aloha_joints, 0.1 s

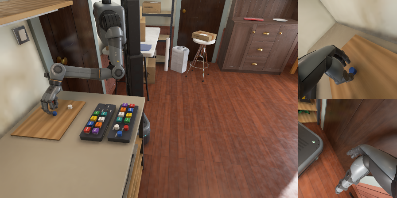R joints -59 14 0 98 45 -22 -40, 28 -368 568, -25 1 -97, 97 0 -25, 96, tips 17 -13 122, 29 106 123, 6 107 125, -18 107 121. L joints -3 13 4 108 -15 -82 50, 489 427 851, 0 1 -100, -61 -79 -1, 33, tips 17 -22 123, 26 -71 125, 6 -71 124, -13 -40 67. Torso joints 689. Base. Camera 271 1337 1468, -30 -76 -58, -93 36 1
[-0.051, 0.226, 0.065, 1.890, -0.270, -1.430, 0.876, 0.34, 0.017, -0.022, 0.123, 0.026, -0.071, 0.125, 0.006, -0.071, 0.124, -0.013, -0.040, 0.067, -1.026, 0.237, -0.001, 1.703, 0.791, -0.389, -0.695, 1.00, 0.017, -0.013, 0.122, 0.029, 0.106, 0.123, 0.006, 0.107, 0.125, -0.018, 0.107, 0.121, 0.689, 0.000, 0.000, 0.000]

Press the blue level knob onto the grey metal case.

[-0.058, 0.221, 0.060, 1.856, -0.279, -1.391, 0.891, 0.34, 0.017, -0.022, 0.123, 0.026, -0.072, 0.125, 0.006, -0.071, 0.124, -0.013, -0.040, 0.067, -1.026, 0.237, -0.001, 1.702, 0.791, -0.389, -0.695, 1.00, 0.017, -0.013, 0.122, 0.029, 0.106, 0.124, 0.006, 0.107, 0.125, -0.018, 0.107, 0.121, 0.689, 0.000, 0.000, 0.000]
